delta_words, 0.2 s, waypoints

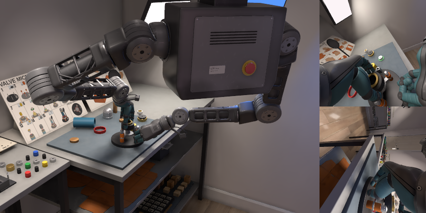R -73 701 1370, -58 62 52, -68 -2 -74, 5, tips 14 32 124, 15 61 125, 6 44 74, -10 40 66. L -123 639 1416, 1 100 -1, -16 -1 -99, 62, tips 15 -8 124, 24 -85 125, 6 -86 125, -10 -40 66. Base. Camera 738, 1 37 93, 100 -3 0

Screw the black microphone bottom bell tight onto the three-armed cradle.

R right 2 down 13 near 1 tipnear 1 tipright 2 open 5t512499500i499510502m500500499r500500500 L right 0 ccw 26 tipleft 1 close 1t499500500i500500500m500500500r500500499 B500500500
